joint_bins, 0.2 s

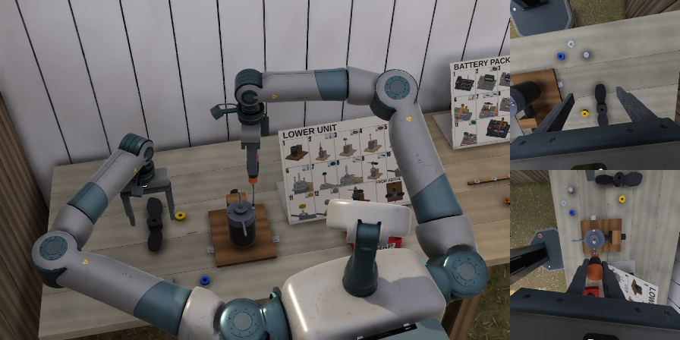R joints 121 4 -98 81 -59 90 2, 562 85 1172, 0 0 -100, 96 -29 0, 29. L joints 103 57 -94 102 -82 95 -141, 590 374 1027, 0 0 -100, 10 100 0, 98. Torso joints 684. Camera -557 356 2287, 69 -17 -70, -27 -96 -3

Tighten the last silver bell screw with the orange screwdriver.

120 129 140 127 118 137 47 0 128 128 128 128 128 128 128 196 128
